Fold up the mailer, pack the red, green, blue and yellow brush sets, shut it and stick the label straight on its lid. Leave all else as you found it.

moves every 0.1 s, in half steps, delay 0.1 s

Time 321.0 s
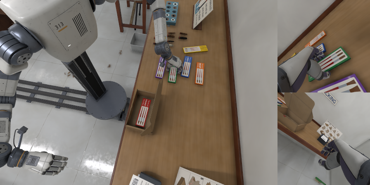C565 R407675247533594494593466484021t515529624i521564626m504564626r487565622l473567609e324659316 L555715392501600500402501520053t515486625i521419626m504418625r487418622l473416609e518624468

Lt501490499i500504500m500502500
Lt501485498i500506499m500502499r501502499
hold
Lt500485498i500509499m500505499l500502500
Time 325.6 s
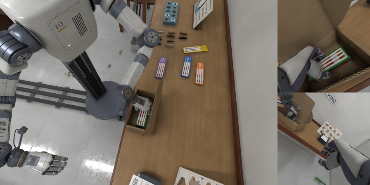C565 R407675247533594494593466484021t515529624i521564626m504564626r487565622l473567609e324658316 L501711315501600499403501526055t515487625i521418626m504417625r487417622l473420609e508646397

Lt500505500i500497500m500498500r500497500l500494500
Lm500498500
hold
hold
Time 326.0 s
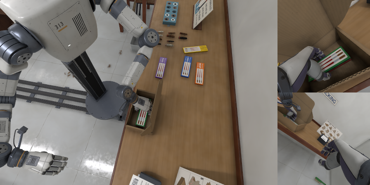C565 R407675247533594494593466484021t515529624i521564626m504564626r487565622l473567609e324658316 L501711315501600499403502526064t515492625i521414626m504414625r487413622l473413609e508646397

L500494500t500502500i500498500m500498500r500498500l500498500
L500466500
L498434499t500502500m500498500
L493406503e524464497
L489398512r500499500l500499500e527460499
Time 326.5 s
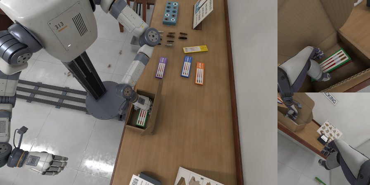C565 R407675247533594494593466484021t515529624i521564626m504564626r487565622l473567609e324658316 L501705315501600499403502526067t515494625i521412626m504412625r487412622l473411609e510644398

L497418544e534468528
L510448579502500501500l500498500e539480564
L523474606e542488593
L529488615t500501500i500499500m500499500e537488606
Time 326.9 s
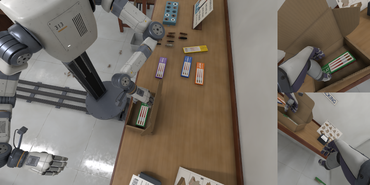C565 R407675247534594494593466484021t515529624i521564626m504564626r487565622l473567609e324659316 L501689323502600499403502526068t515495625i521412626m504412625r487411622l473410609e516638403

L531496616e533486613
L532496615
L530496614502500501500
L534496611r500499500
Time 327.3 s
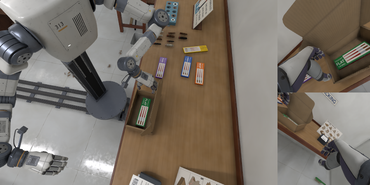C565 R407675247534594494593466484021t515529624i521564626m504564626r487565622l473567609e324659316 L506688345501600499403501526070t515496625i521411626m504411625r487411622l473411609e523635424

L545498609e506460624
L559500602
L574502588500502500500
L587506575
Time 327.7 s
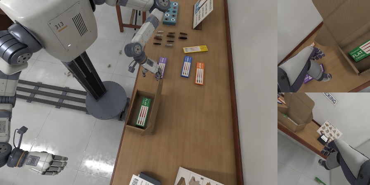C565 R407675247534594494593466484021t515529624i521564626m504564626r487565622l473567609e324658316 L515687366501600500403501526070t515496625i521411626m504411625r487410622l473411609e524628448

L599508564
L605510555
L609510553e484462557
L607510552500502500500e485464548
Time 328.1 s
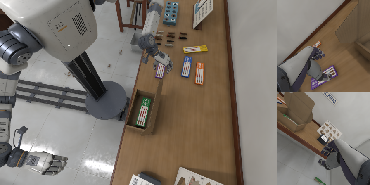C565 R407675247534594494593466484021t515529624i521564626m504564626r487565622l473567609e324659316 L533689379501600500404501527070t515496625i521411626m504411625r487410622l473411609e520620466

L607510552e486470539
L607510552e488474533
L605510551499500497500
L603512551
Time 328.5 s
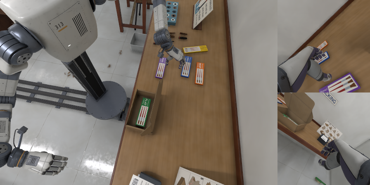C565 R407675247534594494593466484021t515529624i521564626m504564626r487565622l473567609e324659316 L553691389500600500404500528070t515496625i521411626m504411625r487410622l473411609e518614474

L599520549
L593532545
L580548539
L564558530
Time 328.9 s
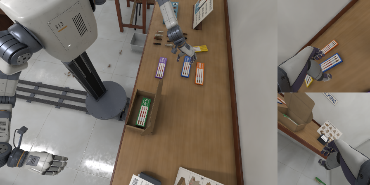C565 R407675247534594494593466484021t515529624i521564626m504564626r487565622l473567609e324659316 L573694398501600500404501528070t515496625i521411626m504411625r487410622l473411609e517613476

L538544518
L514520507
hold
hold
